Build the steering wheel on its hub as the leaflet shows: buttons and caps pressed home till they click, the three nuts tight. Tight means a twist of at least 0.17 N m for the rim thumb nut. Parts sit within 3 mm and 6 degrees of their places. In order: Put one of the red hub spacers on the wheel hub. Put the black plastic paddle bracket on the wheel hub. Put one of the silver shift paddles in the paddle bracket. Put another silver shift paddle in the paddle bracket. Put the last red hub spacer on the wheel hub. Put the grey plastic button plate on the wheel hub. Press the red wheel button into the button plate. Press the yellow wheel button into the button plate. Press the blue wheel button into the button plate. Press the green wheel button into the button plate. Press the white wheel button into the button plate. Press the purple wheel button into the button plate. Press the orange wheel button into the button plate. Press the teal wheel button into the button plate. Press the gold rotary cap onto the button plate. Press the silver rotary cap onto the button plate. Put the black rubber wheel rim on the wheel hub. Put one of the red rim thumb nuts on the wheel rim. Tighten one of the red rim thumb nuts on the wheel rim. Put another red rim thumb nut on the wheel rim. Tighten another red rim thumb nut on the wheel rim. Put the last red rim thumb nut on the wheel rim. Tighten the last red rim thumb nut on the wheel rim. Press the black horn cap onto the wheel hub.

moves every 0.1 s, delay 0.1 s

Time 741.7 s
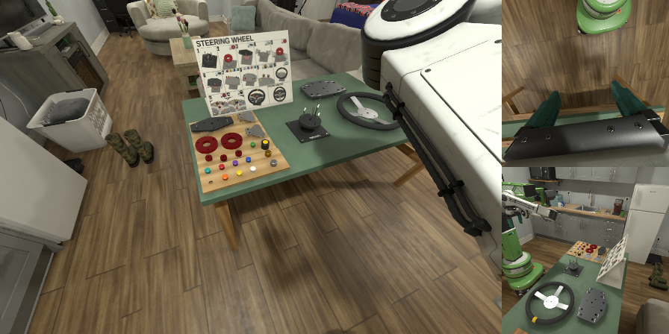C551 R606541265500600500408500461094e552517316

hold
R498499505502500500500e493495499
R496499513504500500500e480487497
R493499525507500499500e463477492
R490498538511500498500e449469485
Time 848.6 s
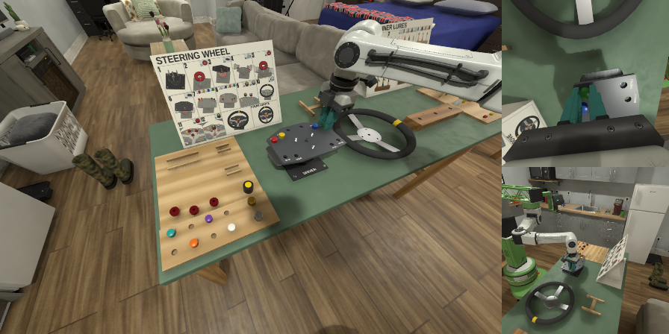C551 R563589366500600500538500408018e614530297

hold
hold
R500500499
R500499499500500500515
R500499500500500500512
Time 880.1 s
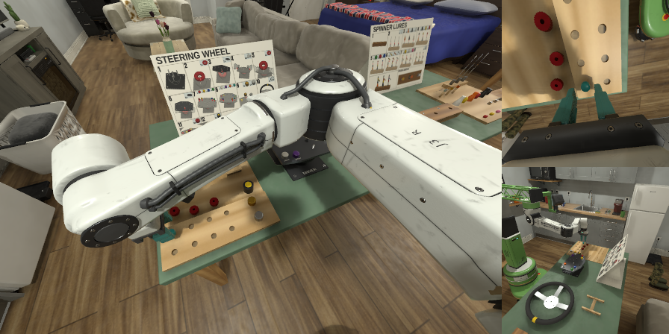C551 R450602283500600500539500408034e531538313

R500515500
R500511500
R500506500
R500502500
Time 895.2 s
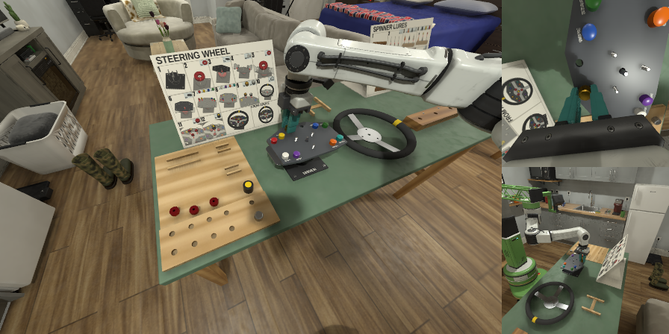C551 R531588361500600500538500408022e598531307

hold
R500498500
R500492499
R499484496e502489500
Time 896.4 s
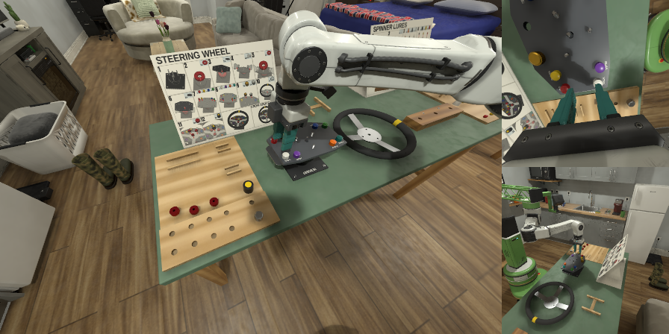C551 R521581334500600501538500408038e602526305

R481511450e492505505
R482514451e489504507
R482517452
R482519454
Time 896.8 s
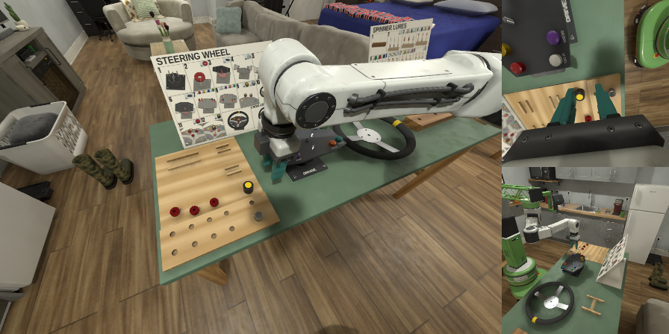C551 R513586314500600501538500408038e599529307

R484520459
R486521465
R491519477
R496515490
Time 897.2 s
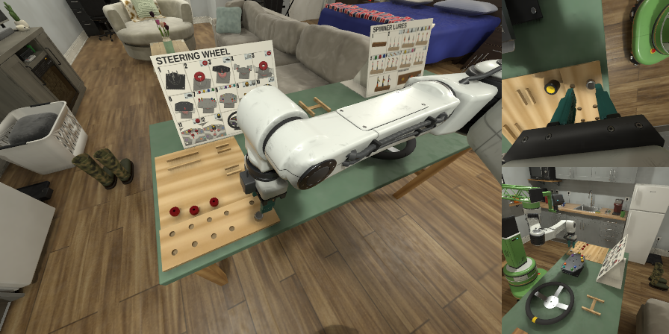C551 R506595296500600500538500407038e591535310

R500509498
R500504500
R500501500500499500500
hold
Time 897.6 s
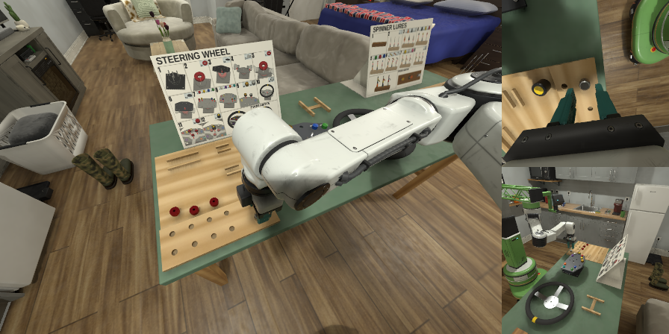C551 R505599294500600500538500408038e590538310

hold
R501505500
R501511501
R500516501
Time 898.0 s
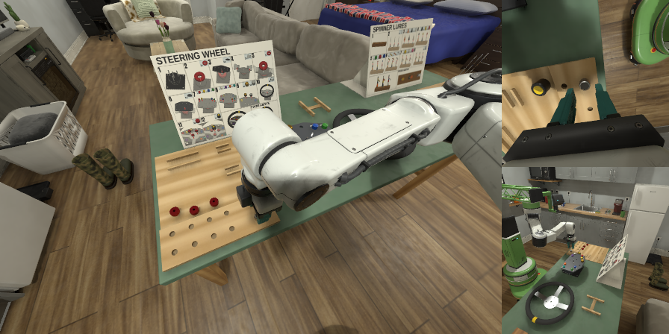C551 R506600294500600500539500408038e590539310

R500517500
R500515500
R500511500
R501506500
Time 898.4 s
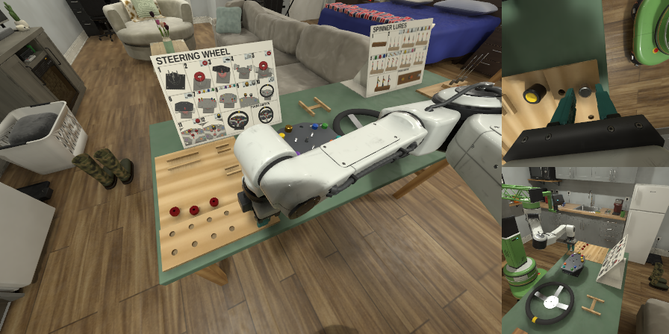C551 R506606294500600500539500408038e590543310

hold
R500500500
R500500500500500500475
hold
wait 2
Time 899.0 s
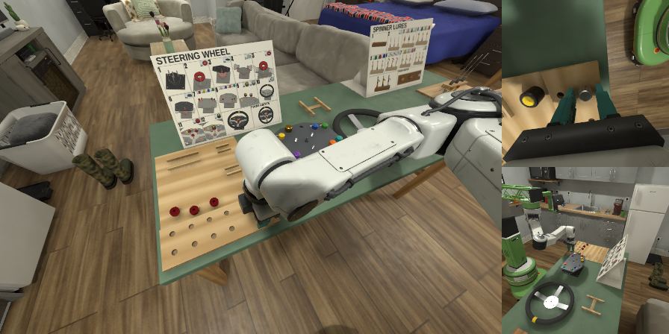C551 R506608294500600500539500408038e590544309

hold
hold
hold
hold
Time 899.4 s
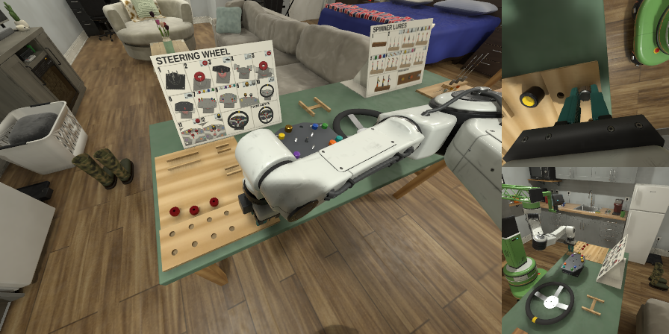C551 R506608294500600500539500408022e590544309

R500498500
R500490500
R500480501
R504469508
R509461517e514471498
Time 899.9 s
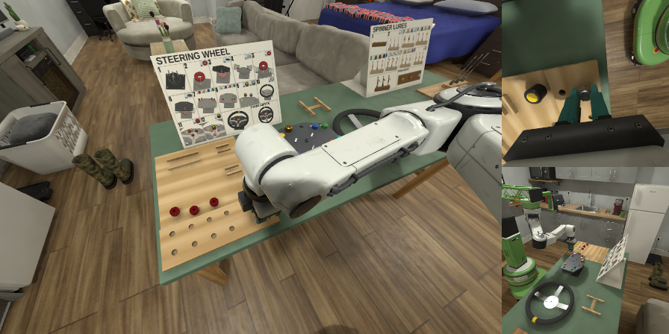C551 R506604294500600500539500408022e590542310

R515460528e521469494
R519465537e523473491
R522471543
R524474545
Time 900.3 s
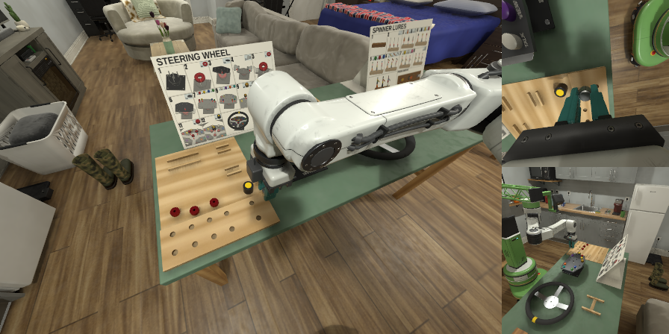C551 R510591303500600500539500408022e598531308

R525478546
R526484548
R526490549
R526495550e506497496
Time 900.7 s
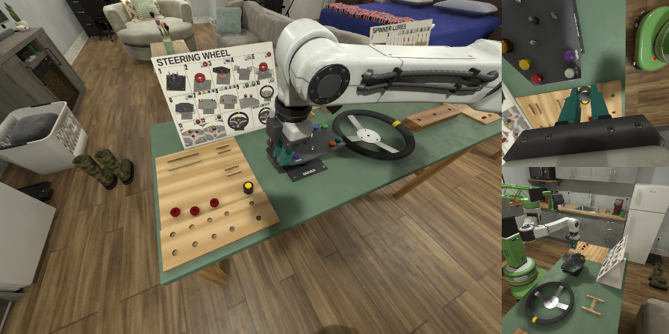C551 R522581325500600500539500408022e605526303

R527498550e504497497
R527500551e501499499
R527501550e497501502
R526501549
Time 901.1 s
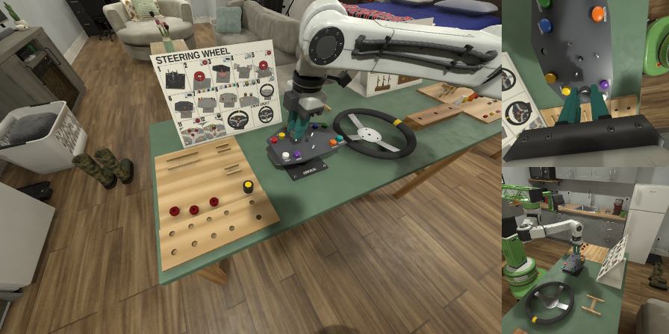C551 R533578346500600499539499408022e607524302

R523506544
R518512535
R510515521
R504515509
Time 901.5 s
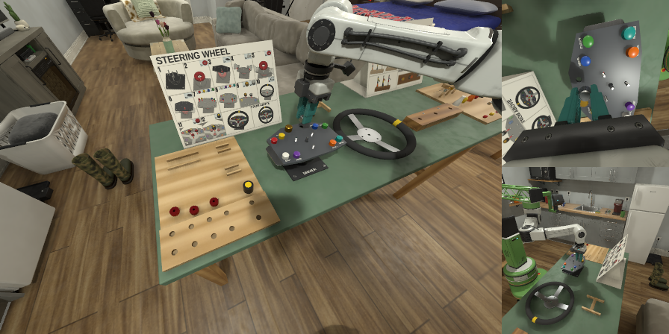C551 R542580362500600499539499408022e604527304

R501510502
R500505500
R499502499
hold
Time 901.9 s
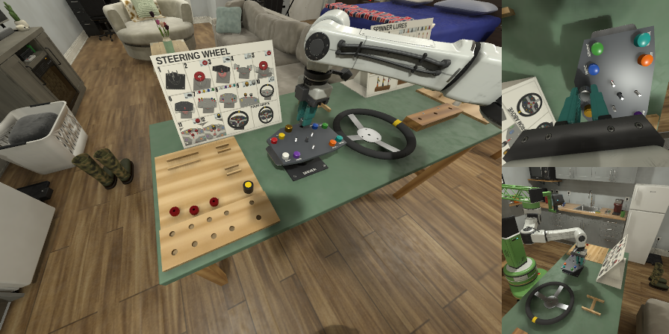C551 R544585366500600500539500408022e604529304

hold
hold
R500501500
R500503500
R501505500
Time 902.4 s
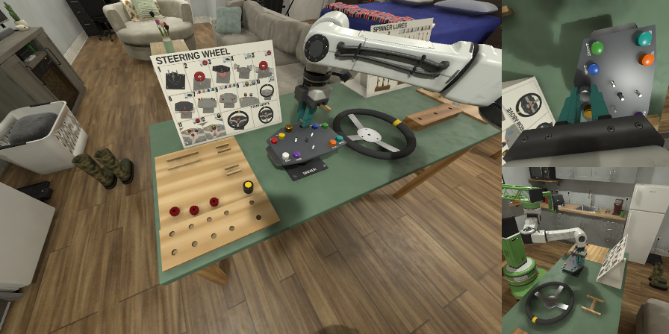C551 R544586366500600500539500408022e604530304

R501505500
R500505500
R500505500499500500500
R500505500497500499500e496498504
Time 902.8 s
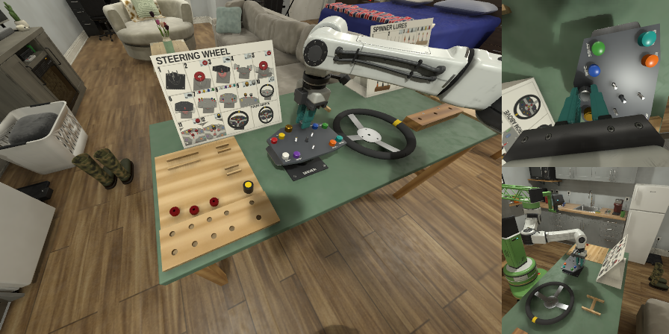C551 R544588366500600500539500408022e604531304

R500504500496500498500
R500505500495500498500
R500506500495500498500
R500506500496501498500
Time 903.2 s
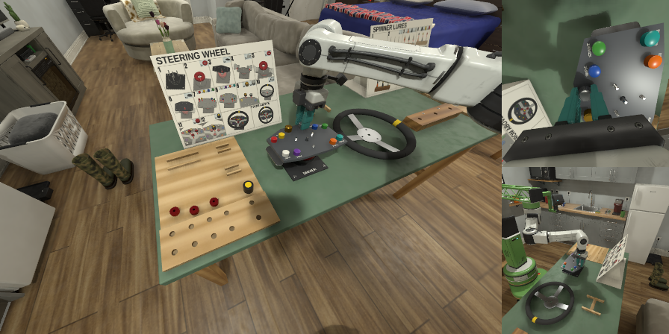C551 R544589367502600494539494408022e601530306

hold
hold
R501501499505500502500
R501497499509500503514
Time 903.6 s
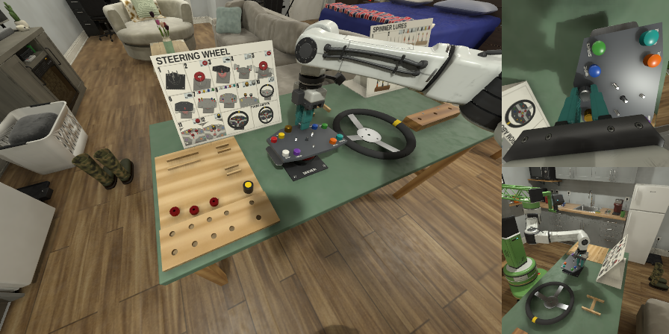C551 R544590367503600492538491408022e598530307

R501497499507500503511
R500498499
hold
R500498500
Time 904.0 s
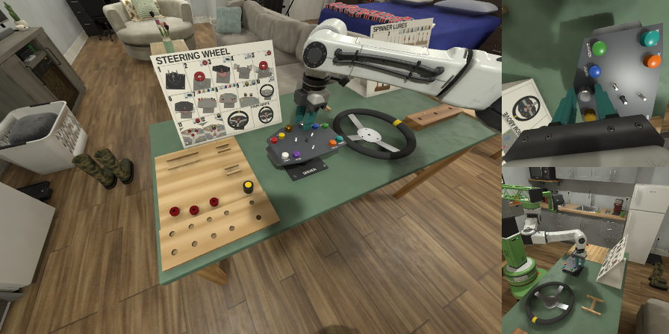C551 R544589366500600500538500408035e604531304

R500491500
R502484500500501500500
R514481502501505500500
R528484505500510500540
